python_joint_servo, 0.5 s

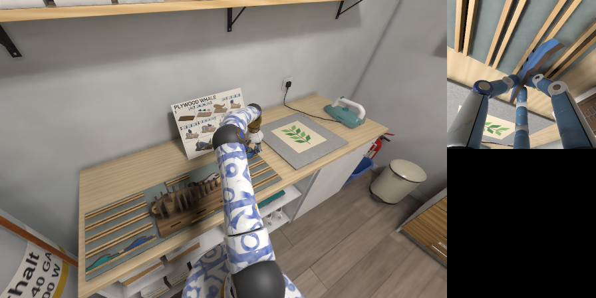R joints 15 63 -45 61 36 63 -53, 555 -391 60, 0 -17 -99, 100 0 0, 9, tips 0 -13 147, 10 7 147, -11 7 147. Torso joints 520. Base. Camera 12 110 730, 64 -36 -68, -50 -87 0
arm.servo_j([0.254, 1.104, -0.785, 1.056, 0.621, 1.097, -0.916])
arm.gripper.move(0.009)
arm.move_thumb(0.000, -0.013, 0.147)
arm.move_index(0.010, 0.007, 0.147)
arm.move_middle(-0.011, 0.007, 0.147)
torso.move(0.520)
base.move(0.000, 0.000, 0.000)

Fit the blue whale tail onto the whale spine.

arm.gripper.move(0.035)
arm.move_thumb(0.000, 0.020, 0.124)
arm.move_index(-0.024, -0.014, 0.114)
arm.move_middle(0.025, -0.014, 0.114)
